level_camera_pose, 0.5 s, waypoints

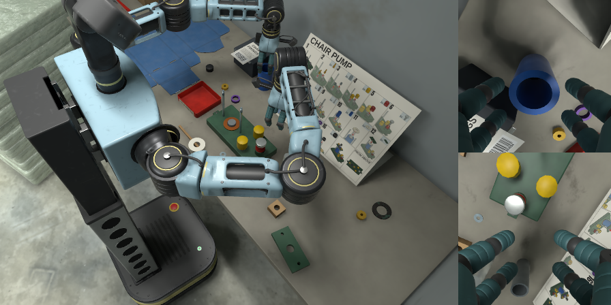R 147 810 662, -1 100 0, 42 0 91, 36, tips 18 -27 131, 19 26 131, -19 26 131, -19 -26 131. L 140 887 979, 0 100 0, -25 0 -97, 57, tips 18 37 131, 19 -37 131, -19 -37 131, -19 36 131. Base. Camera 999, 0 83 55, 100 0 0
R537703416499600500542500591036t500500500i500500500m500500500r500500500 L535722495500600500475500403057t500500500i500500500m500500500r500500500 B500500500

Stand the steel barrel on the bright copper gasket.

R567720393500600500543500590038t500501500
